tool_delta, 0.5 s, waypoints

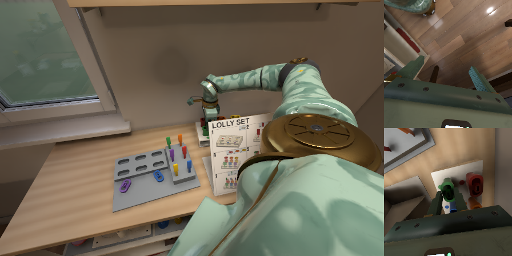R 77 501 559, 0 100 0, -11 0 99, 28. L -470 617 -275, 0 100 0, -58 0 -81, 110. Base. Head -54 43. Camera 1416, 0 68 73, 100 0 0

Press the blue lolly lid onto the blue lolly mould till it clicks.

R526480461500500501500 L500500500 B500500500 E500500
